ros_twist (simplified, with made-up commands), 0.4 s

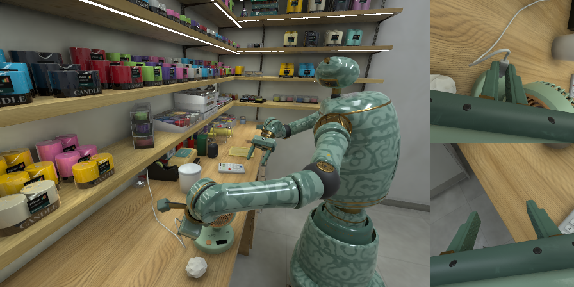R 413 198 118, 9 76 -65, 99 -12 1, 70. L 429 705 104, 56 -31 -77, 23 -83 51, 11. Camera 102 1086 526, 49 -80 -34, -85 -52 1

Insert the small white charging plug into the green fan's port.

right_twist: {linear: {x: 0.000, y: 0.000, z: 0.000}, angular: {x: 0.00, y: 0.00, z: 0.00}}
right_gripper: {position: 0.070}
left_twist: {linear: {x: -0.086, y: 0.001, z: -0.017}, angular: {x: 0.13, y: -0.53, z: -0.45}}
left_gripper: {position: 0.000}
